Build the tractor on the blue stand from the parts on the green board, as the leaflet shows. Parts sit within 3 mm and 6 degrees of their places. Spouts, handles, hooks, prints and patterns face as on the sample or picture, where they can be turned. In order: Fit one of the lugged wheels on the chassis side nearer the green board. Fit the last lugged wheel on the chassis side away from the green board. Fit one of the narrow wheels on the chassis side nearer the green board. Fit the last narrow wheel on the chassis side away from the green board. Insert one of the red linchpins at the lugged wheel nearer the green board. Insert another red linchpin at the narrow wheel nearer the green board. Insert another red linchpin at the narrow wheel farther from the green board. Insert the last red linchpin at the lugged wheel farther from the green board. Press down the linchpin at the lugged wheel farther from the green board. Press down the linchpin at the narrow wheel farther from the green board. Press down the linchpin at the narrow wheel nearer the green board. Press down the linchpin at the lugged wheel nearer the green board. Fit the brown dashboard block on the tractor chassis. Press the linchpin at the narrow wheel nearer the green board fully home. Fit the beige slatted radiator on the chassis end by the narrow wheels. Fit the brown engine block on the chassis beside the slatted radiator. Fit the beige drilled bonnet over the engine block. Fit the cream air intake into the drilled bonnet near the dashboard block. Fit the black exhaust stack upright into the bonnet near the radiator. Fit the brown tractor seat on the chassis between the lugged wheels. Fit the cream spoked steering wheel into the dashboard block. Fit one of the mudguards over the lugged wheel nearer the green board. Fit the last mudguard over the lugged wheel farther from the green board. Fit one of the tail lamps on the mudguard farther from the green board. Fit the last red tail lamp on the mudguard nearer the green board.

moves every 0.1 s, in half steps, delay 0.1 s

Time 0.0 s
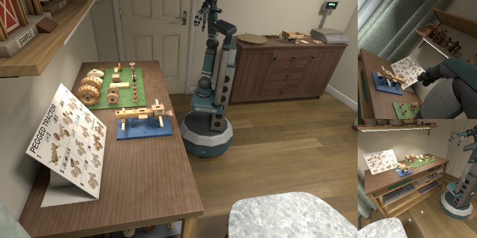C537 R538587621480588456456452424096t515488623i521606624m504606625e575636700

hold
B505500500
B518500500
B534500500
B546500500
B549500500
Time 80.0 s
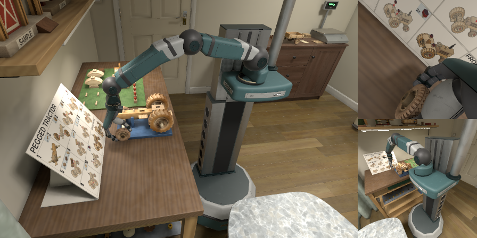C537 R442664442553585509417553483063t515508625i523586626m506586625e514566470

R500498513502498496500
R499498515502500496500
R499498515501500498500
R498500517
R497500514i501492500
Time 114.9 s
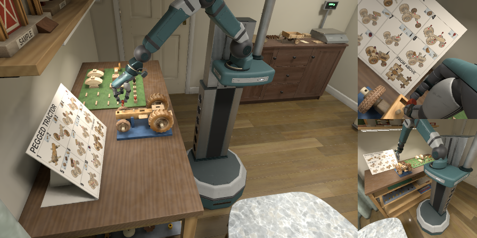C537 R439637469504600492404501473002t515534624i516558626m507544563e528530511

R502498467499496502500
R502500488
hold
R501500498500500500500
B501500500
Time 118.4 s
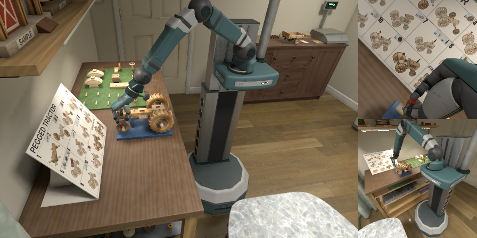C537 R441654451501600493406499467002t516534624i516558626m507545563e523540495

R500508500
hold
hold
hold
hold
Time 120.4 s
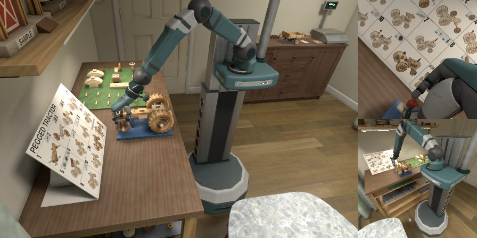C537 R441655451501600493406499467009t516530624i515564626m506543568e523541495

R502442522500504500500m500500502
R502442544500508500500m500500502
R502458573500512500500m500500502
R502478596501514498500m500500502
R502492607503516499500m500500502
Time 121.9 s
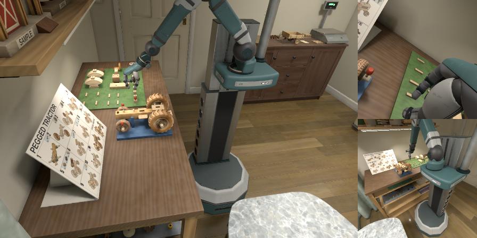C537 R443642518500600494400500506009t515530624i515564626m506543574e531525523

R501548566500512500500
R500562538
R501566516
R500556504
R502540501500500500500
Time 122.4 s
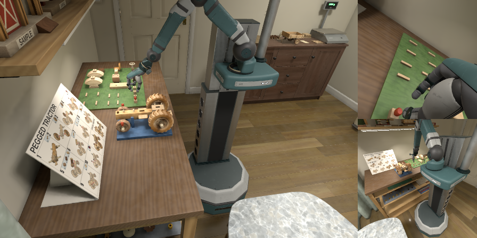C537 R443656529500600495401500513009t515530624i515564626m506543574e524531528

R502522501
hold
hold
R500502500t500499500i500501500
R500516500t500498500i500502500
R501530498502498501500
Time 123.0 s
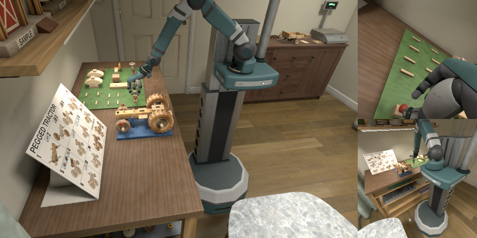C537 R443660529500600495401500513009t515530624i515565626m506543574e521535529

R501534498
R500528500t500499500
R500514500
hold
hold
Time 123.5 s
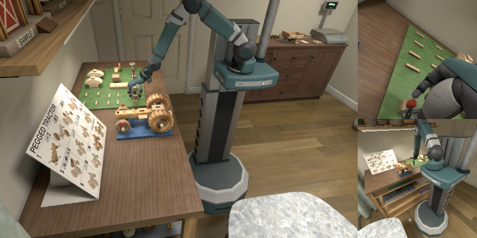C537 R443667529499600495401500512012t515528624i515566626m506544574e518539529

hold
Rt500505500i500495500
hold
Ri500494500
Rt500504500i501494500
Rt500504500i501494500
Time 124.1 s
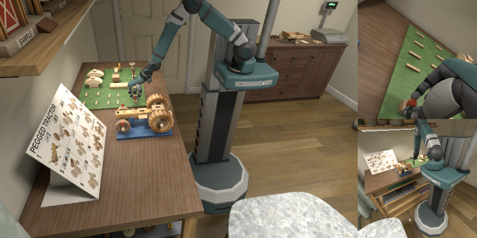C537 R443667529499600495401500512005t515532624i515561626m506543574e518539529

Rt500504500
Rt500502499i500496498
Rt501506498i501492497m500500497
Rt501510497i502489496
Rt501510497m500500497
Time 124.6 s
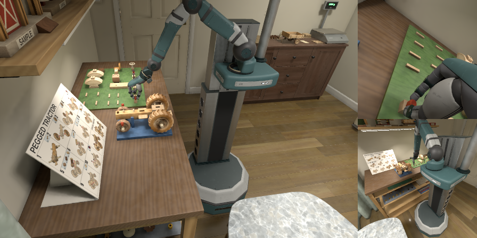C537 R443667529499600495401500512003t515533624i516558625m506544573e518539529

Rt501511497m500500497
Rm500500497
R500492500m500500497
R500476500
R500458500m500500497
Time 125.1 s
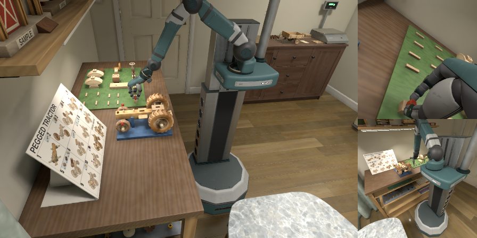C537 R443666529499600495401500512002t515534624i516557626m507544568e518539529

R500446500
R506432497
R514412487500498500500m500500497
R527404469500494500500
R546414452500490500500
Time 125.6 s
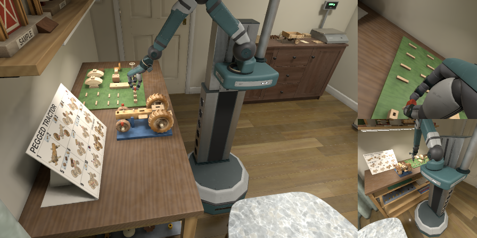C537 R445648527499600495401499511002t515534624i516557626m507544565e527528528

R560430437499488497500m500501498
R568446427499486497500
R574458419499482497500
R576466416501480498500
R576470416499480497500
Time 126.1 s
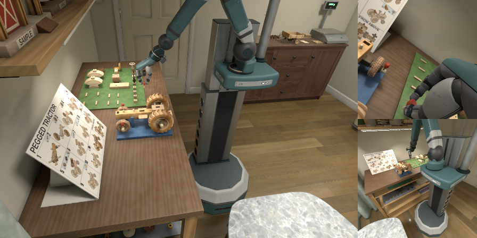C537 R462632510500600495400500498002t515534624i516557626m507545562e546514522

R575474417499480497500
R566478426498482499500
R551482441498484499500
R533490459499490497500
R516496479
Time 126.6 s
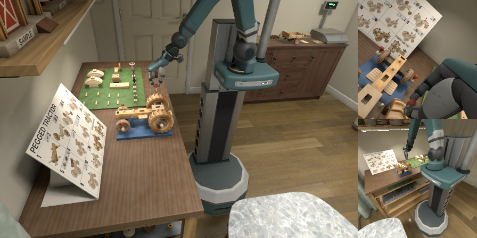C537 R478626493501600495402500483002t515534624i516557626m507545562e561508519

R505500491500498500500
hold
hold
B504500500
B514500500
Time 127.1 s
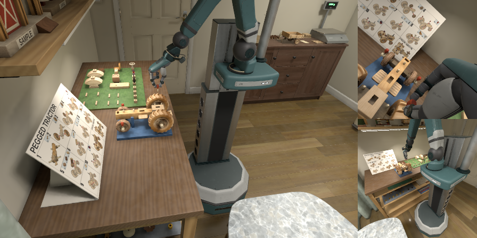C537 R479626492502600495402501481002t515534624i516557626m507545562e562507518

B529500500
Rt502510497 B543500500
B554500500
B559500501
B559500501
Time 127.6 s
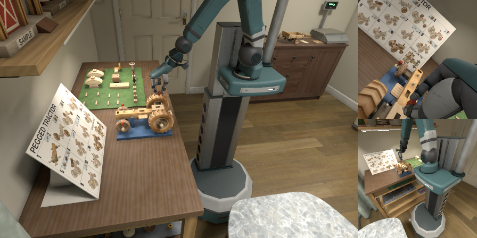C537 R483626472502600495402501481002t516534624i516557626m507545562e565507502

B555500500
B547500500
B534500500
B519500500
hold
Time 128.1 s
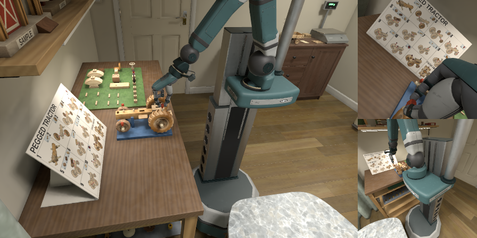C537 R487626448502600495402501481002t516534624i516557626m507545562e570507476

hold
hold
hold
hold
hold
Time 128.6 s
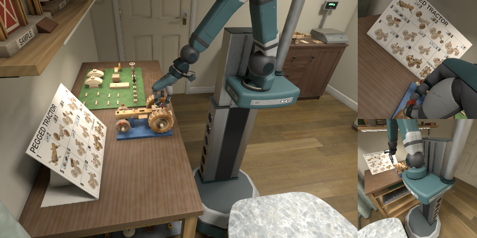C537 R487626448502600495402501481002t516534624i516557626m507545562e571507474

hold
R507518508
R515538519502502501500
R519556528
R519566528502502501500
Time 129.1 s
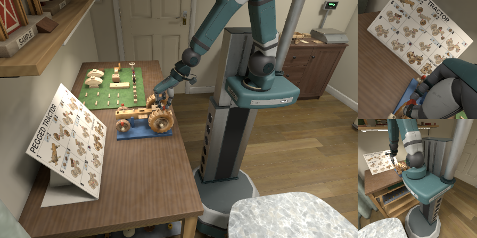C537 R489631450501600496402500482002t516534624i516557626m507545562e569508474

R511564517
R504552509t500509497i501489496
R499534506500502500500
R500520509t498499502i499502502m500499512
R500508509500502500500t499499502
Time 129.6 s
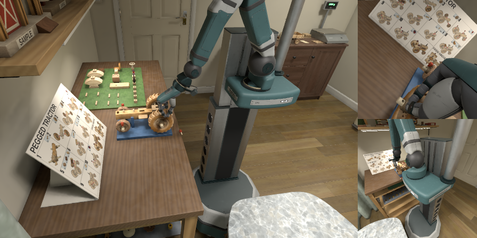C537 R491644454501600496401500484000t516539623i517551623m507545563e558513473

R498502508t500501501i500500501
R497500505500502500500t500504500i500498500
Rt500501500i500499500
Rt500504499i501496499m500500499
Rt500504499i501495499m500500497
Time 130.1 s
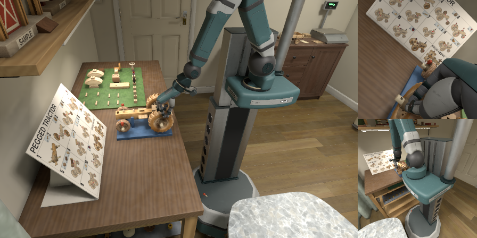C537 R491645455501600496401500485000t516540625i516553626m507544574e556513473

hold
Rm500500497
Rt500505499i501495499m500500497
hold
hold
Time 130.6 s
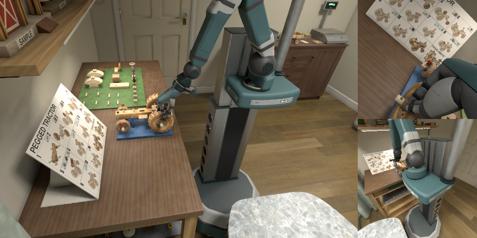C537 R491645455501600496401500485000t516540625i517551626m507544569e556513473

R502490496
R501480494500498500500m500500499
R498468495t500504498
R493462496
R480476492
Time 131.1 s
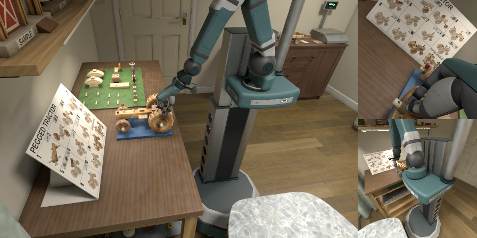C537 R491641454501600496401500484000t516540625i517551626m507544568e560512473

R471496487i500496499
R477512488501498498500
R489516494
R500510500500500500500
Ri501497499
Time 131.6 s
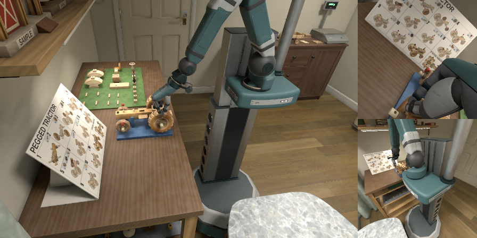C537 R486640452502600497401501483000t515540624i517551626m507544568e558512473

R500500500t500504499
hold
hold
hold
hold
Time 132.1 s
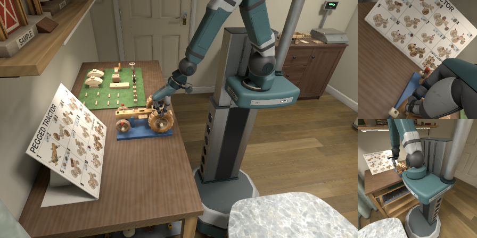C537 R486640452501600496401501483000t516540624i517552626m507544568e558512473

hold
hold
hold
R501496494500498500500t500502498i500498499
R503490486500496500500t499497499i499504500m500500502
R503476486t499490500i498512501m500500505
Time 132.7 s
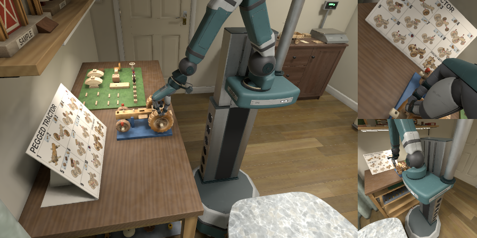C537 R486640452501600497401501483000t516540624i517552626m507544568e558512473

R503464490500498500500t499487500i498515500m499500506
R502464492500498500500
R502470492500498500500t500495500
R501482494
hold
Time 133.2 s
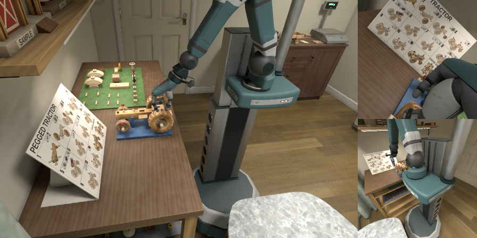C537 R487632449501600497402501480013t514527624i515567625m506544574e565509473

hold
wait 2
Rt501501500 B500500505
B500500518
B500500533
R501498498 B500500539
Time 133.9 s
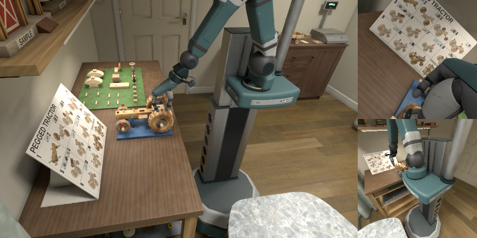C537 R488632447502600496402501479013t515528624i515567625m506544574e566509473

B500500530
R500500500 B500500514
hold
hold
R500500500
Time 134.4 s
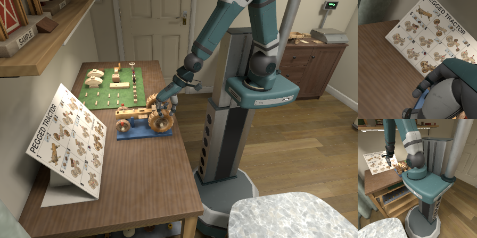C537 R492632438502600497405501470012t515528624i515567625m506544574e568509471

hold
hold
hold
hold
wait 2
B497500505
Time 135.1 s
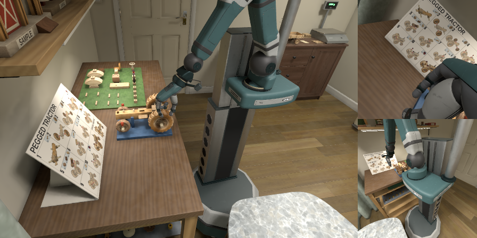C537 R492632439502600497404501471012t515528624i515567625m506544574e568509471

B490500518
B481499536
R501500503 B473499552
B467498562
R501500498 B464498567
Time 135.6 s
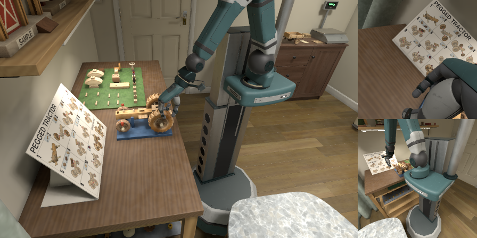C537 R496632436502600497408501462012t515528624i515567625m506544574e568509475

B463498568
B466498561
B472499552
B480499537
R501500498 B489500520
